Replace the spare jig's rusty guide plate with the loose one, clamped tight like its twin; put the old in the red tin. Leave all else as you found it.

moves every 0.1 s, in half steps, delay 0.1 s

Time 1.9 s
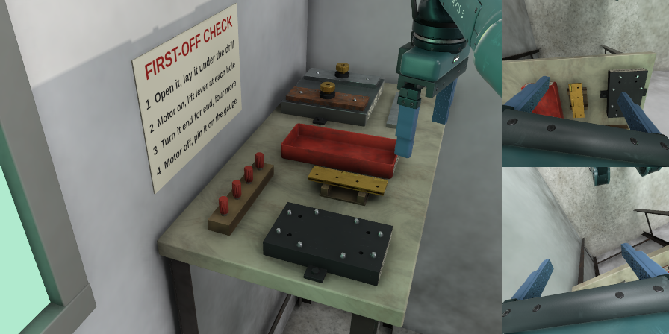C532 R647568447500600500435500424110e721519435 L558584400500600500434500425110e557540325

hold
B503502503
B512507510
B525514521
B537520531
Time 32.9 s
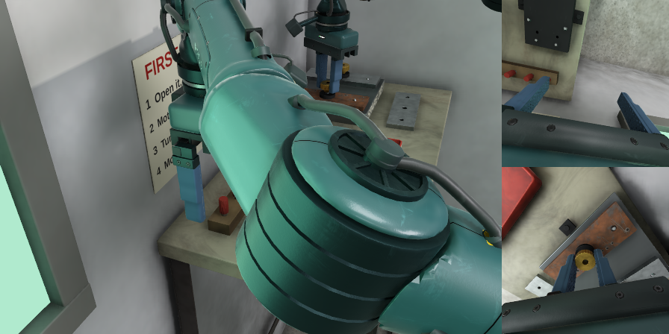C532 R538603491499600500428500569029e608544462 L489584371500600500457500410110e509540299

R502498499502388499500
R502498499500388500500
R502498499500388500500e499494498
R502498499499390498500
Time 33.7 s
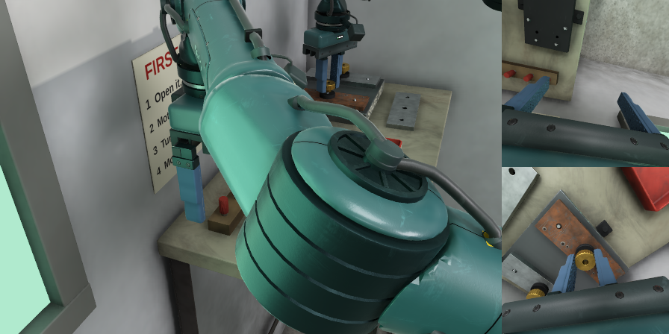C532 R538603491499600500429499429029e608544462 L489584371500600500457500410110e509540299

hold
hold
R500498500502500499510
R500498500502500499508e501506502
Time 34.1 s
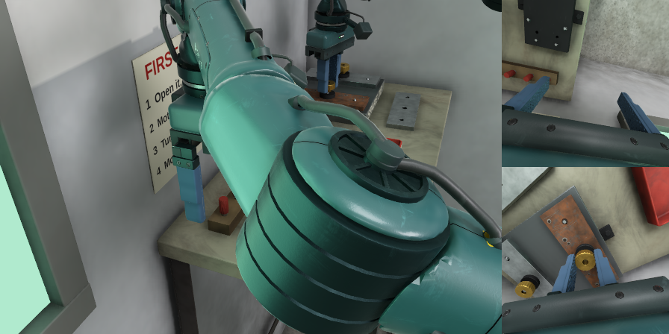C532 R538603492499600500433500425032e608544462 L489584371500600500457500410110e509540299

hold
hold
R502502499500508500500
R502500499498544501500
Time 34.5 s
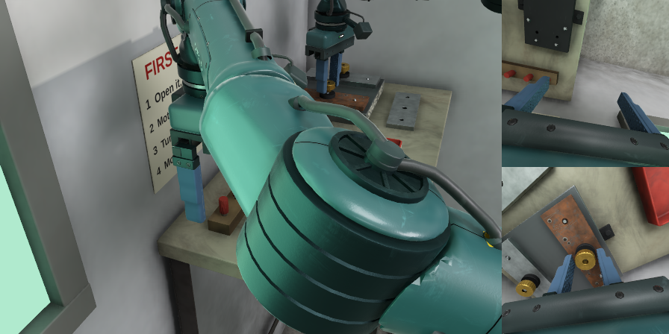C532 R538603491500600500432500427037e608545463 L489584371500600500457500410110e509540300

R500500500498586501500
R498500501500608500500
R500500500500612500500
R500500500500612500500e499494498
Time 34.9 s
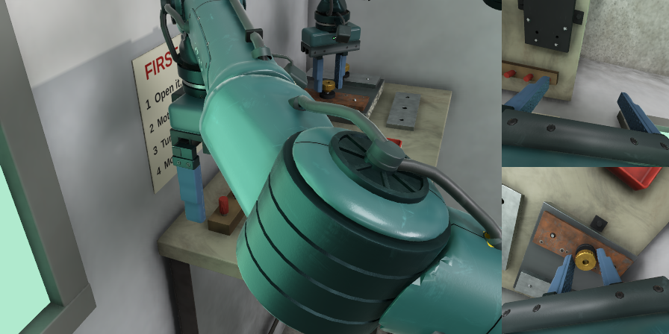C532 R538603491500600500401500487037e608543462 L489584371500600500457500410110e509540300

R500500500500610500500
R501500502500610500500
R500500500500612500500
R500500500501612502500
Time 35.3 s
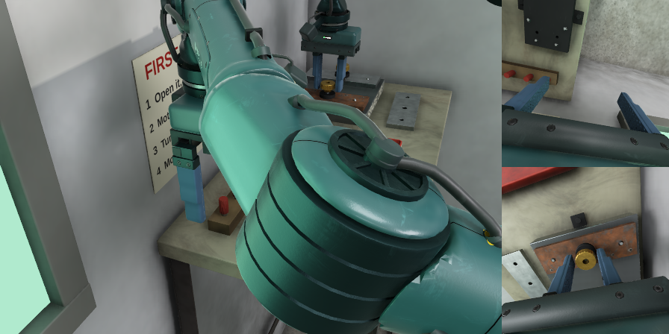C532 R539603492500600500421500562037e607541461 L489584371500600500457500410110e509540299

R500500500500614500500e497492495
R500500500500612500500
R500500500500610500500
R500498500501612502500
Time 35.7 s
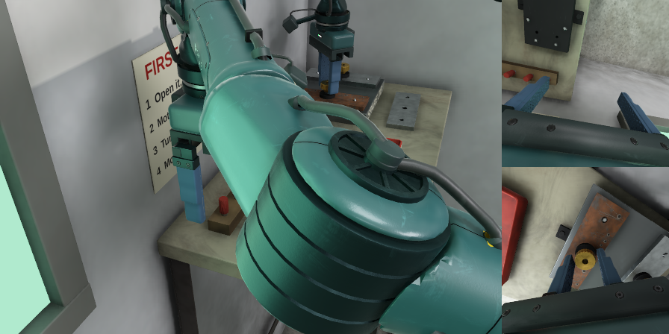C532 R539603492500600500490500600037e606539460 L489584371500600500457500410110e509540299

R500500500500612500500
R500500500500612500500e494492494
R500500500500612500500
R500500500500612500500
